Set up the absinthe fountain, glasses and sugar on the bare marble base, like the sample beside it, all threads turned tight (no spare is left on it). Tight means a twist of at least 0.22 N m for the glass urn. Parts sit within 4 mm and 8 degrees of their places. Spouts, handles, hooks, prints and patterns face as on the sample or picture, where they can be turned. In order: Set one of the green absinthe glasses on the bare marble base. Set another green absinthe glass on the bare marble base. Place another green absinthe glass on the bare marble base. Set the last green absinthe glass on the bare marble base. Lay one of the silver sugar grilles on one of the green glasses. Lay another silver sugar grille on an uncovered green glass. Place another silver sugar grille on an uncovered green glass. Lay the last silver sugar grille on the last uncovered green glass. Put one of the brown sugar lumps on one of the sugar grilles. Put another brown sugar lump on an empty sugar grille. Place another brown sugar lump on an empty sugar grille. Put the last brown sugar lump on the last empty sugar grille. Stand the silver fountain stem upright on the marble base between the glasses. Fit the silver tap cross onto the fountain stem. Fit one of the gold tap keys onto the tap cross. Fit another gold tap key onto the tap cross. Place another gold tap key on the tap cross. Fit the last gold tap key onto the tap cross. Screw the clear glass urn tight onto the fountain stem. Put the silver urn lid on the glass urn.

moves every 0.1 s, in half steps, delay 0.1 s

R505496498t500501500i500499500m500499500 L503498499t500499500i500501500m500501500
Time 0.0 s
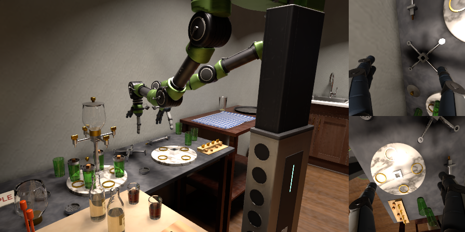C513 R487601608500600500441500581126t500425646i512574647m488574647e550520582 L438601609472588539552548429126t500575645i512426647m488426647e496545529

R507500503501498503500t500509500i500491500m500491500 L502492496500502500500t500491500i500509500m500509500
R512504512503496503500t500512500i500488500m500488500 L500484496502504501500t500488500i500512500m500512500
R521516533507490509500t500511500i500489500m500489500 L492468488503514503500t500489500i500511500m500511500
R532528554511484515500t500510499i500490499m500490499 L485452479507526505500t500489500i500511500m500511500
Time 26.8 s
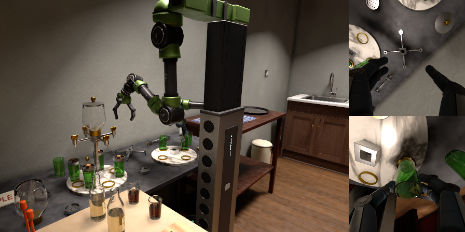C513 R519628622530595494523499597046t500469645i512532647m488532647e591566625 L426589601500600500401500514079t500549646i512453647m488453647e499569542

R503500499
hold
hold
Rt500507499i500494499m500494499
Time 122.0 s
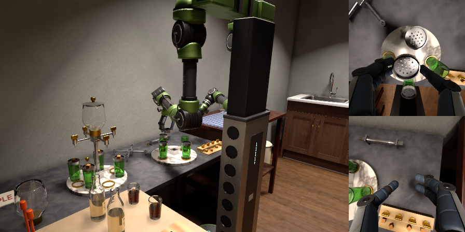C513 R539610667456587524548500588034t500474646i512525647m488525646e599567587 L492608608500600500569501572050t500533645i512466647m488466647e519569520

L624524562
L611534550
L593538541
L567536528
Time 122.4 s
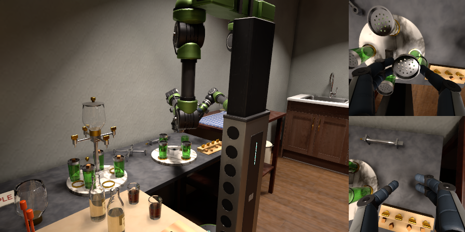C513 R539610667456587524548500588034t500474646i512525647m488525646e599567587 L513612619499600500568501573050t500533645i512466647m488466647e517569522

L543530516
hold
hold
L503502499
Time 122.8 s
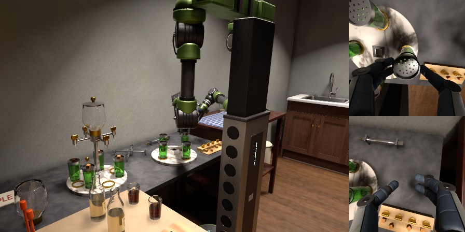C513 R539610667456587524548500588034t500474646i512525647m488525646e599567587 L520616622499600500568501573050t500533645i512466647m488466647e516569524

hold
L501500498
hold
L501502498
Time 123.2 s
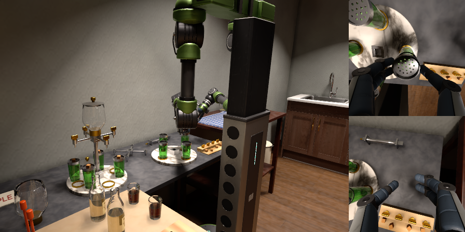C513 R539610667456587524548500588034t500474646i512525647m488525646e599567587 L520617622499600500568500573050t500533645i512466647m488466647e516569524

L503506499
L503510499
L503512499
L501512498
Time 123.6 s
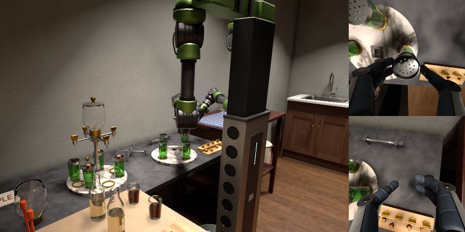C513 R539610667456587524548500588034t500474646i512525647m488525646e599567587 L520618623499600500568500573050t500533645i512466647m488466647e516569524

L501512498
L501512498
L501512498
L501512498
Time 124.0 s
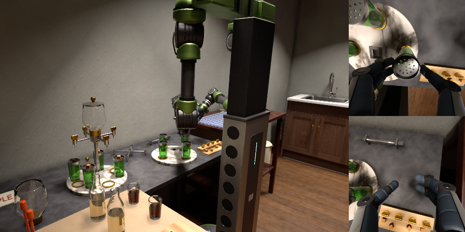C513 R539610667456587524548500588034t500474646i512525647m488525646e599567587 L520620623499600500568500573050t500533645i512466647m488466647e516569524

L499512497
L498510499
hold
hold
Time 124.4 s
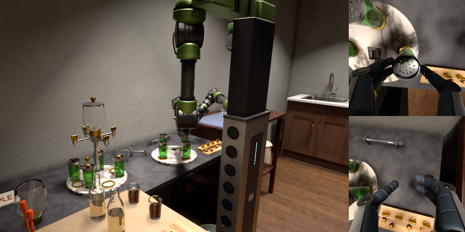C513 R539610667456587524548500588034t500474646i512525647m488525646e599567587 L520622623499600500568500573050t500533645i512466647m488466647e516569524

L501500498
hold
hold
Lt500494499i500504499m500504499
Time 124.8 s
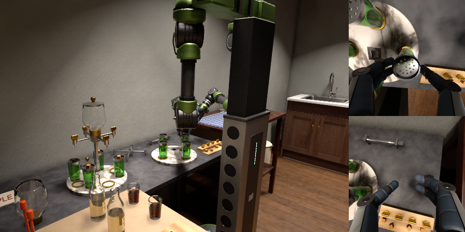C513 R539610667456587524548500588034t500474646i512525647m488525646e599567587 L520622623499600500568500573050t500533645i512466647m488466646e516569524

L501496498t500500501i500501500m500500501
L501492498t500502500i500499500m500499500
L501486498t500503500i500497500m500498500
L501476498t500503500i500496500m500497500
